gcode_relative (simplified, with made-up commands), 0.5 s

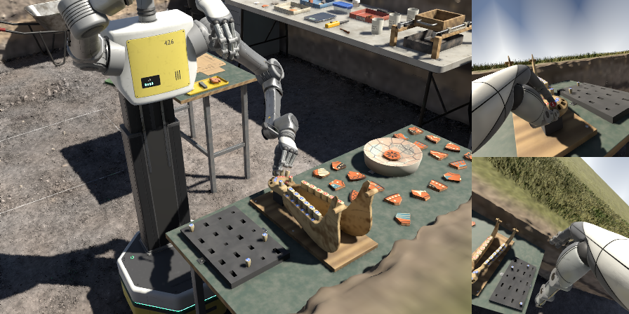R 529 56 604, 0 0 -100, 100 0 0, 104, tips 9 -10 133, 25 112 135, 7 113 135, -11 113 131. L 473 269 84, 35 -63 -70, -86 8 -50, 5, tips 16 -35 134, 18 -65 135, 7 -48 68, -11 -47 60. Base. Camera 1727 -537 1055, -76 39 -52, 48 88 -5

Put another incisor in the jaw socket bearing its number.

T2 G91 G1 X-4.6 Y0.6 Z8.8 A0.0 B0.0 C0.0 S11.4
T2 M100 (thumb) -0.1 2.3 0.0
T2 M100 (index) -1.0 -3.3 0.0
T2 M100 (middle) 0.1 2.2 7.0
T2 M100 (ring) 0.1 3.3 9.5
